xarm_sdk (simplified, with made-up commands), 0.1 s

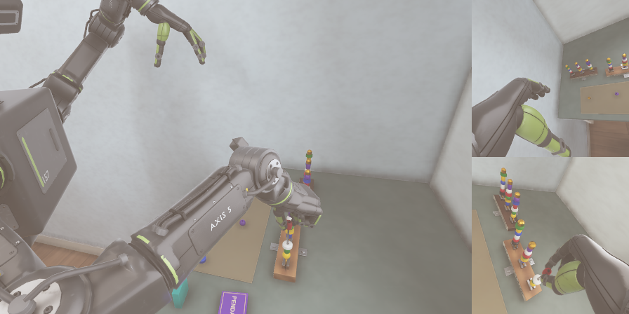R 596 -224 147, -2 18 -98, 99 17 1, 2, tips 15 35 125, 16 59 126, 7 44 70, -10 41 62, -21 40 56. L 425 141 438, 0 0 -100, -100 0 0, 96, tips 15 12 123, 21 -106 124, 4 -106 125, -13 -107 122, -28 -104 102. Base. Camera 393 -632 544, 19 86 -47, 97 -24 -4
right.set_servo_cartesian([595.7, -224.3, 147.0, 179.3, -10.2, 100.0])
right.set_gripper_position(15)
right.move_thumb(15.2, 34.8, 124.8)
right.move_index(15.9, 59.2, 126.0)
right.move_middle(6.6, 43.9, 69.5)
right.move_ring(-9.6, 41.1, 61.6)
right.move_little(-21.2, 40.1, 55.5)
left.set_servo_cartesian([425.1, 140.7, 438.3, 179.9, 0.0, -89.9])
left.set_gripper_position(850)
left.move_thumb(15.0, 12.0, 123.1)
left.move_index(21.1, -105.6, 124.2)
left.move_middle(4.0, -106.2, 125.3)
left.move_ring(-12.6, -106.9, 121.5)
left.move_little(-28.2, -104.4, 102.2)
base.move(0.0, 0.0, 0.0)

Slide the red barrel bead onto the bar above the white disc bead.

right.set_servo_cartesian([595.3, -225.0, 130.7, 179.4, -10.2, 99.9])
right.set_gripper_position(1)
right.move_thumb(15.0, 39.4, 123.7)
right.move_index(16.5, 54.9, 124.8)
right.move_middle(6.5, 43.8, 69.3)
right.move_ring(-9.7, 41.2, 62.3)
right.move_little(-20.9, 40.1, 55.4)
left.set_servo_cartesian([425.0, 140.7, 438.3, 179.9, -0.1, -89.9])
base.move(0.1, -0.1, 0.0)
